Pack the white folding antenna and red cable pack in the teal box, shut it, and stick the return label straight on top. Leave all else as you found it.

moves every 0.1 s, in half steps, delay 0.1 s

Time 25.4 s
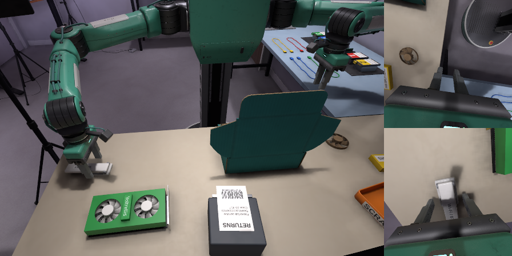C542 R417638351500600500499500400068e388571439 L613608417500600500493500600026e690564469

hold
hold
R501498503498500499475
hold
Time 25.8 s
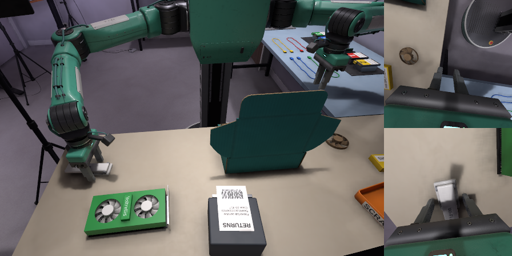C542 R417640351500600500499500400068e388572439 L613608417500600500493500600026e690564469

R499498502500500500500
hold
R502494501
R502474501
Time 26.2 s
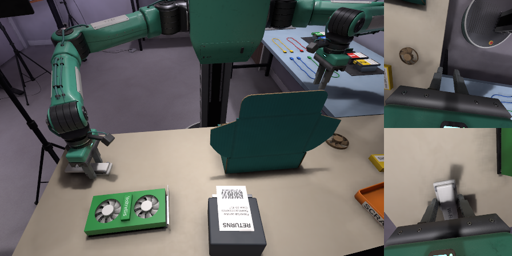C542 R417640351500600500499500400048e388572439 L613608417500600500493500600026e690564469

R502448501
R501426503
R503414503e498470499
R518418508
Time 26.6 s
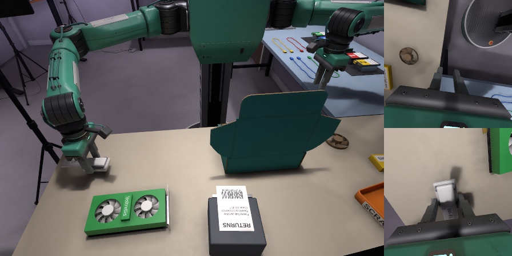C542 R418631351500600500499500400048e387569440 L613608417500600500493500600026e690564469

R540426513
R566450522
R587472529500498500500
R597486533
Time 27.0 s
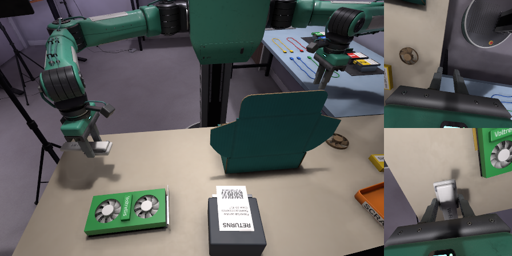C542 R426616353500600499499499400048e388564439 L613608417500600500493500600026e690564469

R599488533501498498500e517494476
R600490534e520490473
R599490533501498498500
R599490533
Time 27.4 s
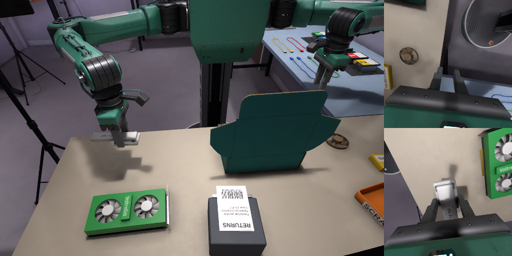C542 R449614361500600500501500400048e392563434 L613608417500600500493500600026e690564469

R599490531
R599490533500498500500
R597490533e540490456
R593490531
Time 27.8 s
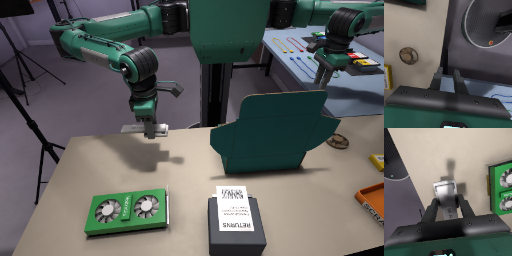C542 R471612368500600500502500400048e399562425 L613608417500600500493500600026e690564469

R587490529501498498500
R568492525
R547494518
R524496510
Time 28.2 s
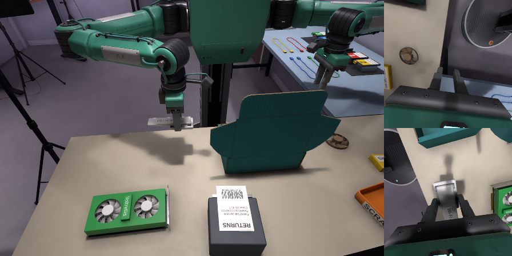C542 R487611373500600500503500400048e406561418 L614608417500600500493500600026e690564469

hold
hold
hold
L499498502
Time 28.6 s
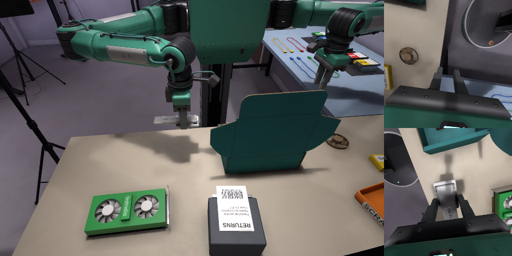C542 R489611374500600500503500400048e407561418 L613608417500600500493500600026e690564469

hold
R497498501
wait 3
R522500503
R550502502500498500500
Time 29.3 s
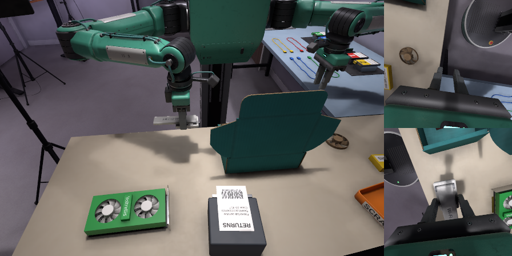C542 R491611374501600500503500400048e408562417 L613608417500600500493500600026e690564469

R576502500e559496457
R591502499500498500500e572496450
R601504500e578498450
R602504503498498499500
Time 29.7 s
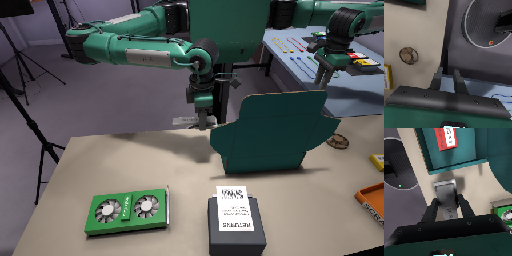C542 R507612373500600501504501400048e418561410 L614608417500600500493500600026e690564469

R599506502498496499500
R599504500
R599504500
R599504500500498500500e596502471
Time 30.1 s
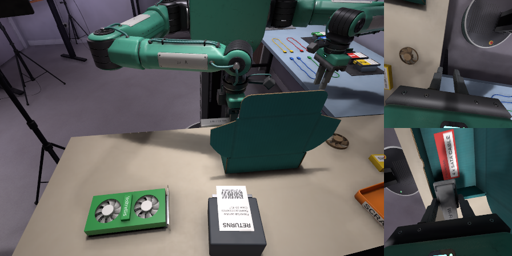C542 R532614373500600500506500400048e442562398 L614608417500600500493500600026e690563469

R600508498e599500476
R594514496499498497500e592502483
R575532496e576520488
R550552496e551532494
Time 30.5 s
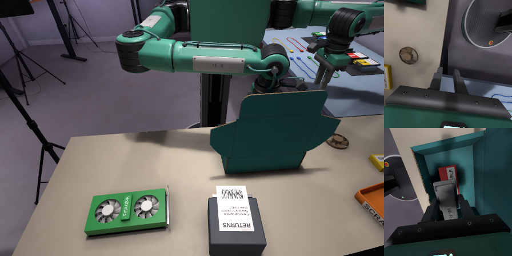C542 R550617372500600500508500400048e457562395 L614609417500600500493500600026e690564469

R523564499
R504564501
R497548501
R497536503500500500516
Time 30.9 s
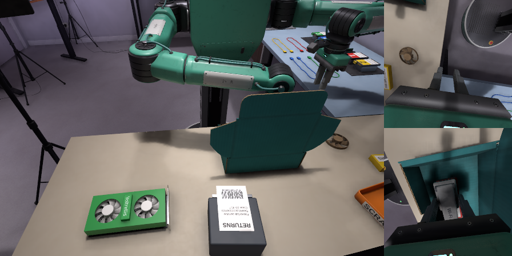C542 R555630371500600500507500400048e464569394 L614608417500600500493500600026e690563469

R497516503
hold
R497498501
R497494501 L496496499
R499472502 L486486480
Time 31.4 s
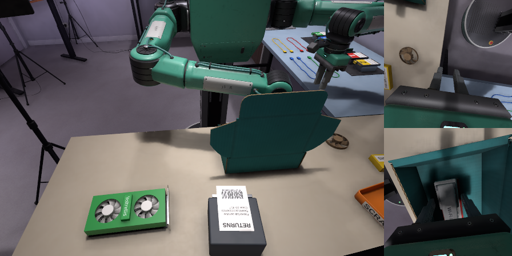C542 R555634371500600500507500400064e464572394 L614608417500600500493500600026e690563469

R497446501 L474474459
R492424499e496458499 L461464440
R484410499500500500462 L454458430
R463410498 L451456426
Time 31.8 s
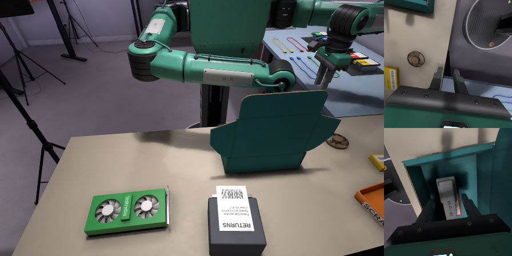C542 R554621371500600500508500400064e463564394 L608603407500600500493500600026e684561454

R440418497 L453456427
R422428495 L452454425
R411436493e429468516 L452454425498498499500
R410440493e428468520 L452454425
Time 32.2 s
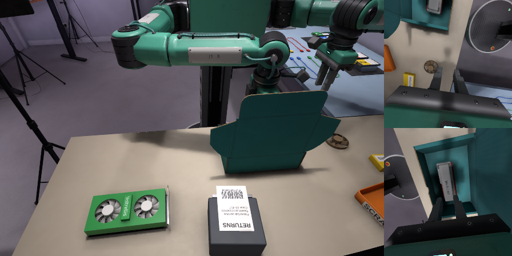C542 R541605370501600500508500400026e449556397 L598593390500600500493500600026e672557438

R412438491 L456456424
R411438493 L465464416500500500500e443458451
R413440490 L475476411e444460458
R418446474 L488486410e448478461
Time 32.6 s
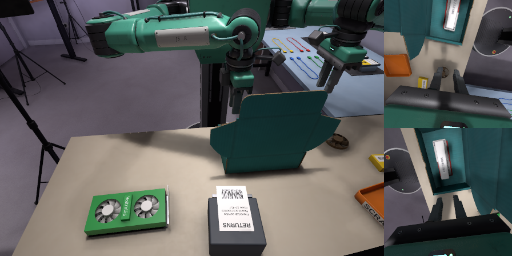C542 R524593368501600500508500400026e437552401 L590586375500600501492499600026e663551429

R432452456 L500498413
R464472431 L507502430
R493490415499500502500 L505502453
R506500426 L505502479
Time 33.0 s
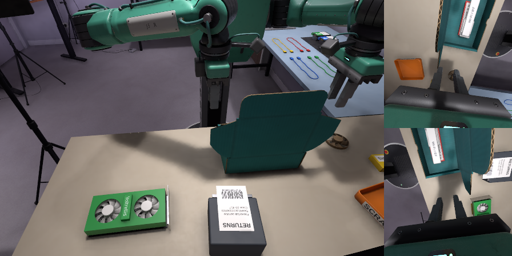C542 R510584358501600500508500400026e431549404 L588584357500600501492499600026e653548422

R507500448e539496486
R504500476 L501498504
hold
hold
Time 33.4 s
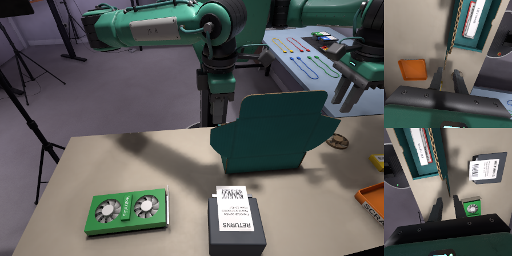C542 R511584346500600501508500400026e438548401 L589585354500600500492500600026e651548421

hold
hold
L499498502
R501498503
hold
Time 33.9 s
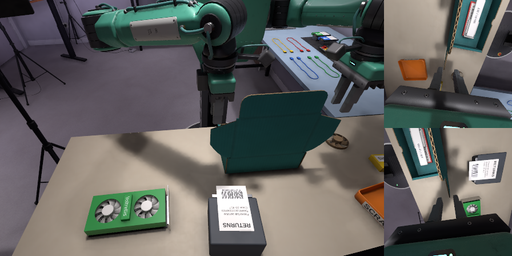C542 R511584346500600500508500400026e438548401 L589585354500600500492500600026e651548421

R501498503
hold
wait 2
R497512501 L501514496
R496526499 L505530491
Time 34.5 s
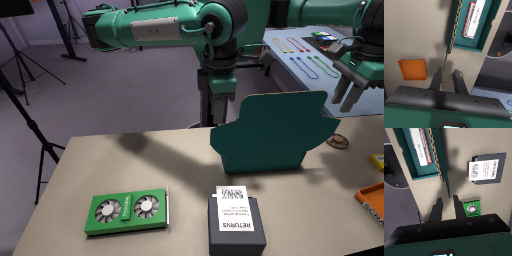C542 R512584346500600500508500400026e438548401 L589585354500600500492500600026e651548421

R494532498 L505538491
R496530499 L504538493
R499528502 L503534499
R501524504500500500474 L501528503498500499474
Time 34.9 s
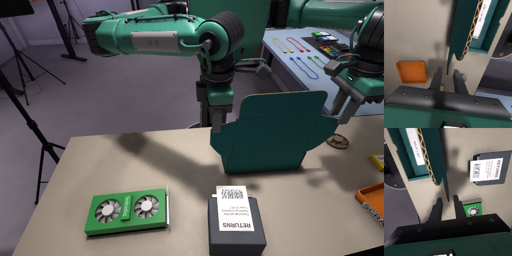C542 R511591345500600500508500400026e437552401 L590594351500600500492500600026e651552420

R499514504 L499514504
hold
R499500502 L499498502
R499500502498502499500 L499498502500498500500
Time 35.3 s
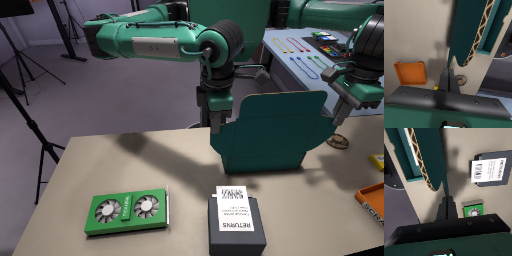C542 R511594346500600500508500400002e436554401 L590597352500600500492500600002e652554421

R500500506500510500500 L498498506500490500500
R500500513500522500500 L496498511500478500500
R500500519500534500500e495496503 L494498517500466500500
R502500524500546500500e495494503 L492498523500454500500
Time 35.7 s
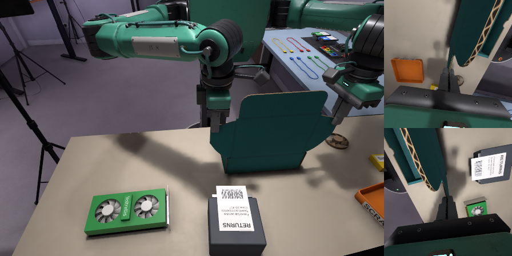C542 R511594347500600500496500400002e436554401 L590597353500600500481500598002e653554421

R506500527500558500500e497498501 L489498526500442500500
R509500530500564500500e500498500 L486498529500434500500
R513500530503568499500e503500499 L480498527500432500500
R518500529503570499500e508500496 L478498526500430500500
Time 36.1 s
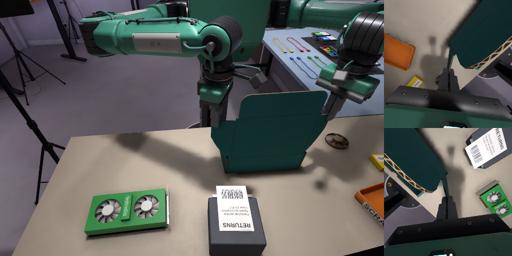C542 R512594352500600499455499411002e434552402 L587597358500600499441501581002e654553422

R521500526502570501500e509498497 L475498523502430501500
R522498522500570500500e514492496 L472498520500432500500
R525498519503570499500 L471498516500432500500
R528500518501568498500 L470498513499432502500e486494491
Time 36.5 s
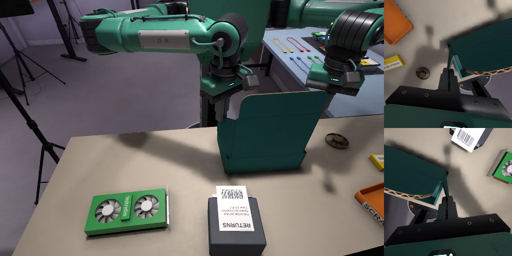C542 R518594358500600500413500451002e435551402 L581597363501600500407501536002e653552421

R527502520494566498500 L470500513493432502500e491490495
R526506523489564496500 L471506518487436502500e496492499
R519514532475550492500 L476514528474450502500
R511520537463534492500 L482522534461466502500
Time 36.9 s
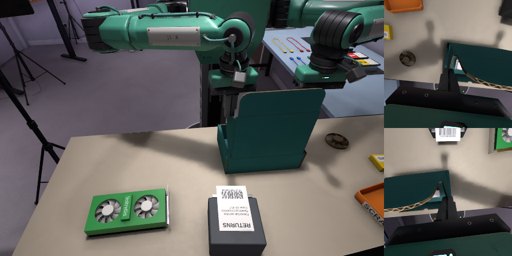C542 R523595361501600492400500490002e437549402 L576598365501600492400500495002e652550421

R503528541456518492500 L489528539454482499500
R499532542453506495500 L495534540453494497500
R497538539453500495500 L498540537451500496500
R497540535451500494500e484516505 L499544534451500496500
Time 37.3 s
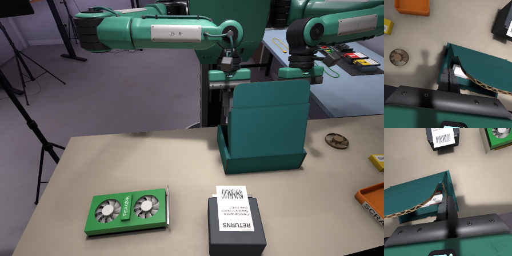C542 R523602369503591459400503500002e430550404 L574604373504591459401497485002e659552426

R498542531453500495500e496522499 L499546529451500496500
R497544527453500497500e507536492 L498548525453498497500
R499544521455500495500e516542489 L498548518455498495500
R499538515460500495500 L500544513459500497500
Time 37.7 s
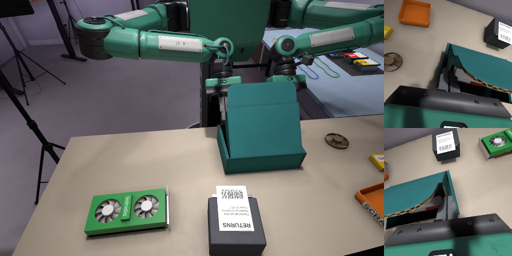C542 R523613375505567426400506498002e430558403 L573615379506567426401494486002e661561427

R501528511470500496500 L499534508469500498500
R502518507480500497500 L500524506480500497500
R501506504490500499500 L501512504490498499500
hold
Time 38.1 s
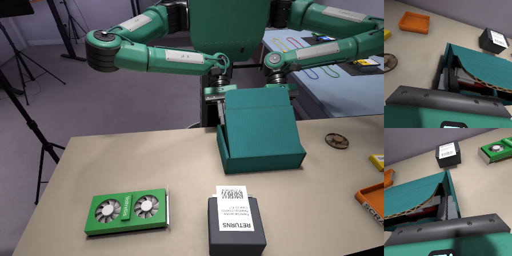C542 R523618376506554416400507498002e432563402 L573620380506553416401492488002e660568426

R499498502
L500502500501500498500
hold
hold
hold
R499496502
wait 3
R498484499511500499500 L501488496513500500500
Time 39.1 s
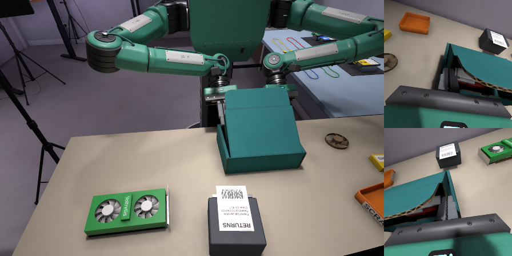C542 R523618376506553416400507497002e433564402 L573620381506553415401492488002e660569426

R499472496525500502500e480462508 L502476494525500500500
R498462493531500502500 L503466492533498503500
R501460492533500503500 L501464490535498503500
R500460487531500502500 L502464488533498503500e499452504
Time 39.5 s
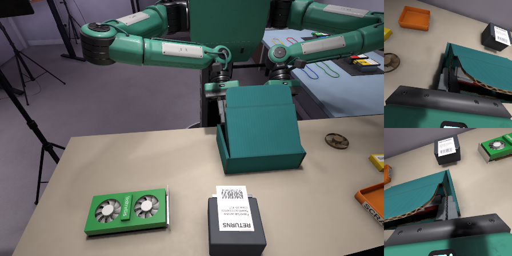C542 R523614375505566425400506498002e430558403 L573616380505565425401493487002e662563427

R500466487527500501500 L502468488528498503524
R500478494515500501500 L500480494516498501500
R500490500504502499500 L501490498
L500496500500500500500
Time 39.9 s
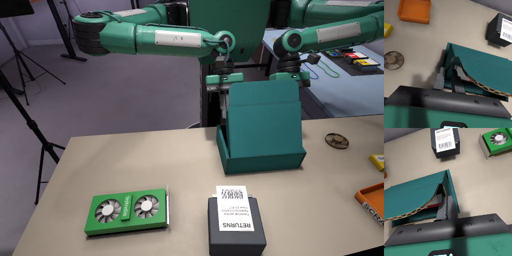C542 R523607373504580440400505499002e428552405 L573610377505580440401495485026e662555428

R501498503498500499500 L501494504
L502478518
L507460530
L526446530503504505500
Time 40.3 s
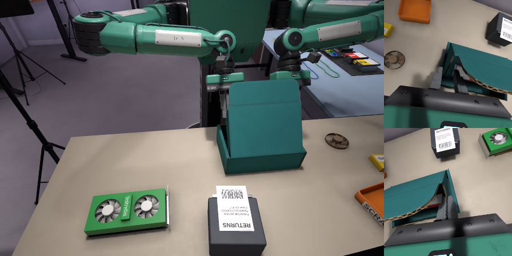C542 R523607373504580440400505499002e428552405 L574608379504580440401494485026e662555429

L548444520508510509500
L567448501512518515500
L568458481516524520500e569506589
L537482453521530526500e543514555
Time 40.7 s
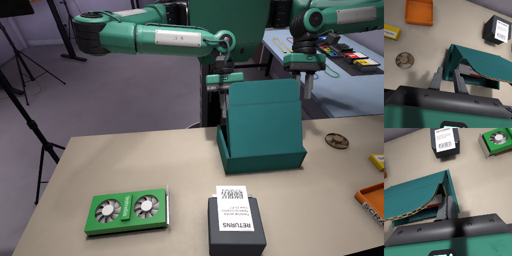C542 R523607373505580440400505499002e428552405 L583597382495583444401489492026e674552442

R497498501 L498504432525536532500
L469522418526538534500
L455530415525538534500
L449530420525538534500
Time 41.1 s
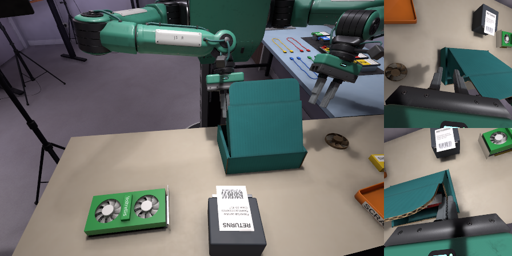C542 R523607373504580440400505499002e428552405 L585597369464587465407467513026e678557445

L448530421525538534500
L447530425525538532500
R499498502498500499524 L445530433523536531540
L437528456522532529540
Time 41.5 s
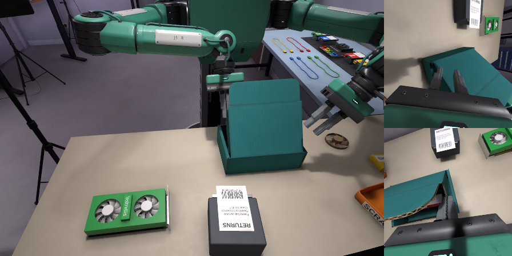C542 R523607373504580440400505499002e428552405 L575604351438578496424441528026e664568429

L432528481519528525540
L428528501516524522540
R498494506 L429528510513522517540
R495480515 L442528514509516511540
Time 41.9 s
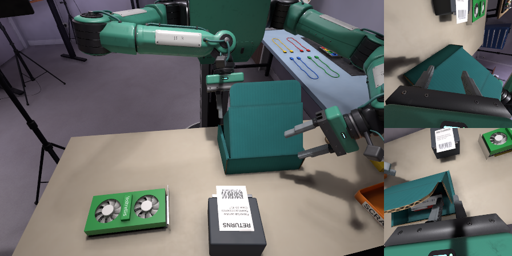C542 R523607373504580440400505499026e428552405 L561610345425563522445423532067e645578416

R495464528502500501500 L458528518506508508521
R509456537509496503500e506468502 L474530521
R527458539517492506540 L483526520
R552468532531490508540 L494516513500500500500
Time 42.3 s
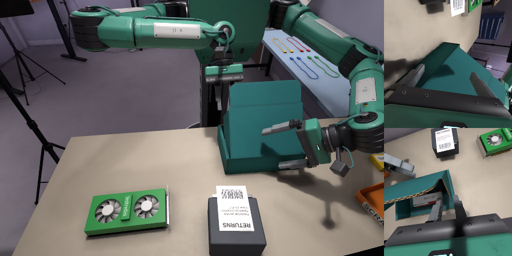C542 R524600379505583444400504497026e430546405 L550618348423556531452418532109e637585414

R569480527543490510540 L498504506
R572482524548492508529
R568482525551496505500
R556482523546500503500
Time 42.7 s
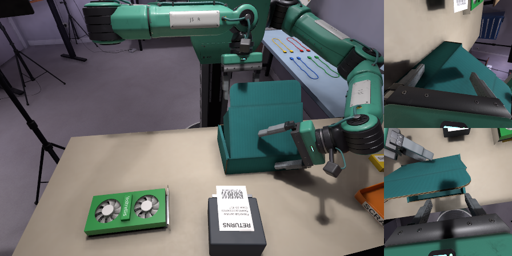C542 R536596384502595468400500492080e441544401 L550619349423556531453418532109e637586414

R544484519537500502500
R531488515525500502500
R520492509516500501500e527502494
R511496506
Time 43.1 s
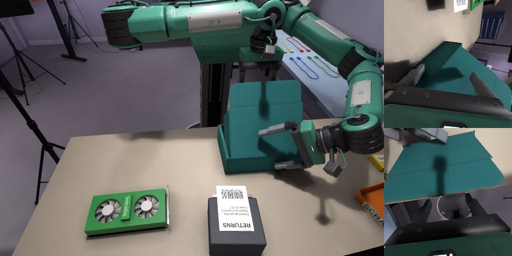C542 R546592388500600496400500491080e453546398 L550619349423556531453418532109e638586414

hold
hold
hold
hold
hold
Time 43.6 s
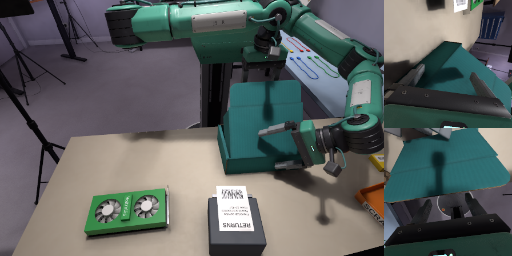C542 R548592388500600500400500491080e455545397 L550619349423556531453418532109e638586414

R497500501
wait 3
R499508497508502501500 L497496503
R501520492516502501500 L495494503500502500500
R502526488518502502500 L496492501
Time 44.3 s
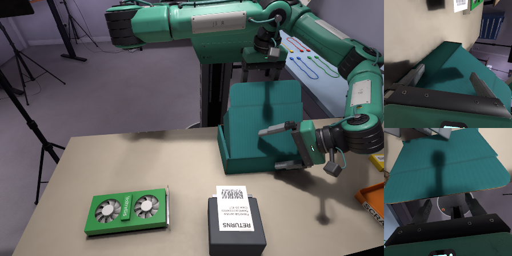C542 R548594388500600504400500492080e456548397 L549619349423556531453418532109e637585414

R500524487515502501500 L496492501500502500500
R499522491508502501500 L495492503
R499522496 L494492504498502499500
R499522502490500499500
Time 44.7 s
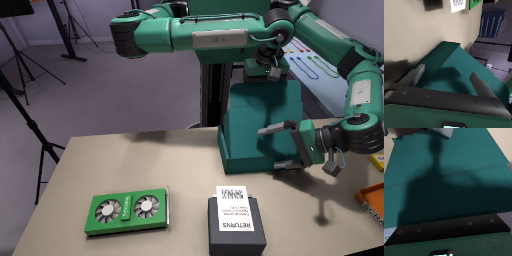C542 R548599385499599513400500493080e457552396 L549618349424556532453418532109e636585413

R497526508480500497500 L497496503
R498532506472500497500
R497536501467500497500
R498538499465500497500e493496502
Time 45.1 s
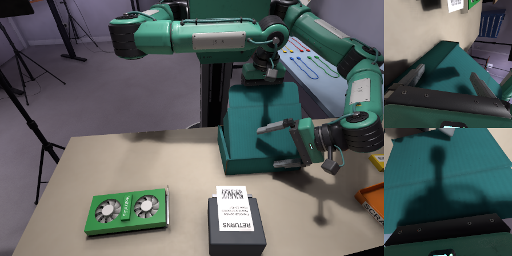C542 R548605386500600496400500493080e455552396 L548617349424557532453418533109e636584413

R499540496465500497500e497498501
R501540490465500497500e498504499
R501540485466500495500e503510499 L499500504
R501540479466500495500e505514497
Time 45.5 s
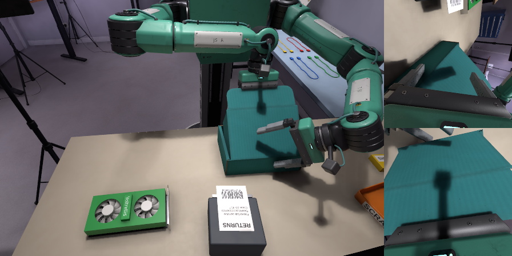C542 R548611385501596472400499493080e455550396 L548617349424557532453419534110e636584413

R501540473466500495500e509518497
R501544465470498496500e508522496
R503544461472498497500e506524496
R505536455472500495500
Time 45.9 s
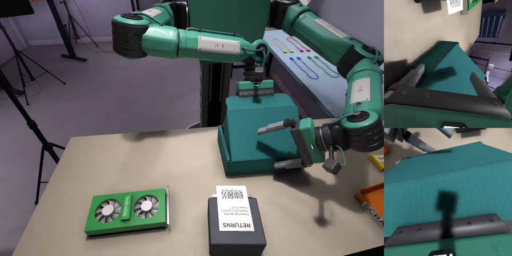C542 R548620379503583445400499493080e457553396 L548617349424557532453419534109e636584413

R503528453472500495500
R503520454476500496500
R503510467484500497500
R499492497498500499500
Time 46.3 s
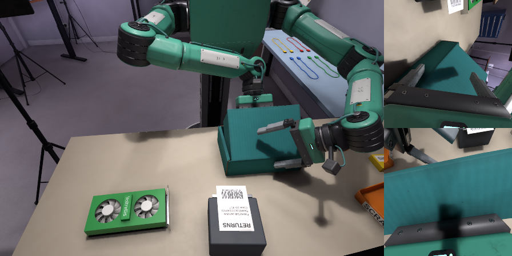C542 R549626369504571430400500493080e459558395 L548617349424557532453419534110e636584413

R496476530511500499500e495482503
R495460558523500501500e486468504
R495448572531500502500e485466506 L498500506502500501500
R495436577539500503500e483468507
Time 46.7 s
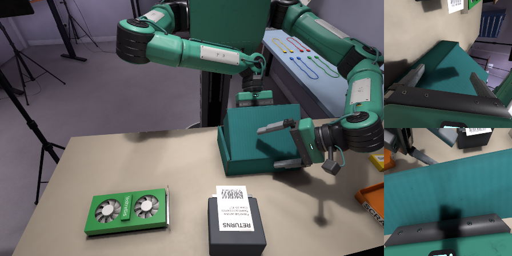C542 R549620376504578437400500493080e458552396 L548617349424557532453418534109e636585413

R495428572546500503500e480468508
R495422566547500503500e480470508
R494416555546500503500e485474508
R496410537543500504500e489472507
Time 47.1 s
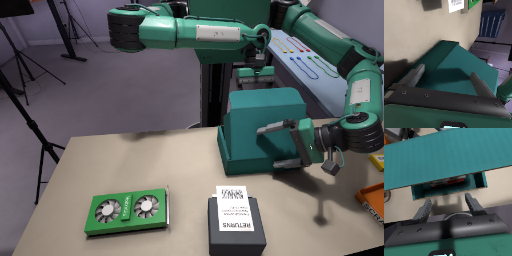C542 R548605391502594465400500493080e454545398 L548617349424556533453418533109e636585413

R498406518537500502500
R500416494533500503500
R500432475529500501500
R501460466523500501500
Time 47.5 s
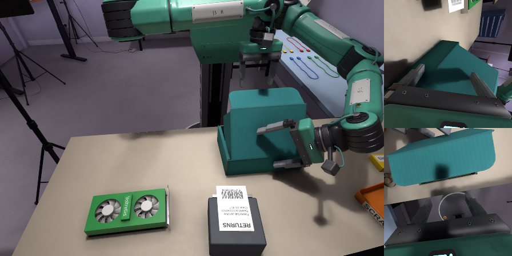C542 R547587392501600491400500493080e454541399 L548617349424556533453418533109e636585413

R502484469513500500500
R502496482506500502500
hold
hold
